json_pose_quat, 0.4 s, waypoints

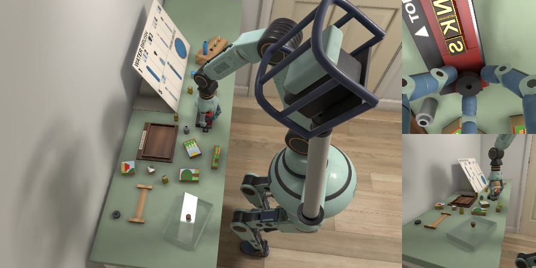R 343 -79 43, -1 0 -100, -83 56 1, 31, tips 0 -23 146, 20 12 147, -20 12 147. Base. Camera 90 792 1243, 17 -54 -82, -95 -30 0
{"arm": {"position": [0.343, -0.079, 0.043], "rotation": [0.003, 0.470, -0.882, -0.002], "gripper": 0.031, "thumb": [0.000, -0.023, 0.146], "index": [0.020, 0.012, 0.147], "middle": [-0.020, 0.012, 0.147]}, "base": [0.000, 0.000, 0.000]}

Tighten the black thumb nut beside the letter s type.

{"arm": {"position": [0.343, -0.079, 0.044], "rotation": [0.003, 0.478, -0.878, -0.002], "gripper": 0.021, "thumb": [0.000, -0.019, 0.147], "index": [0.015, 0.009, 0.147], "middle": [-0.015, 0.009, 0.147]}}
